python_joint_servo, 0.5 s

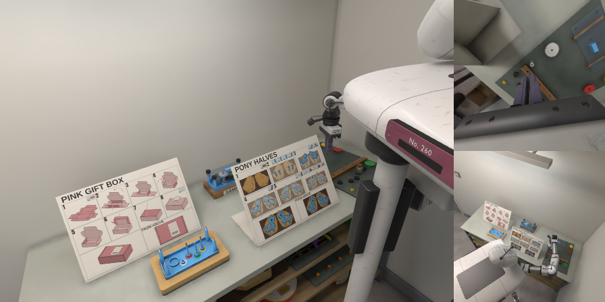R joints 52 107 -93 103 -74 84 -45, 739 -2 167, 0 0 -100, 100 8 0, 5. Torso joints 660. Base. Camera -270 436 730, 89 2 -46, -3 -100 -9
arm.servo_j([0.912, 1.860, -1.624, 1.795, -1.298, 1.458, -0.791])
arm.gripper.move(0.005)
torso.move(0.660)
base.move(0.000, 0.000, 0.000)

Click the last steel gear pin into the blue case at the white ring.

arm.servo_j([0.635, 1.904, -1.507, 1.676, -1.231, 1.599, -0.666])
arm.gripper.move(0.000)
torso.move(0.662)
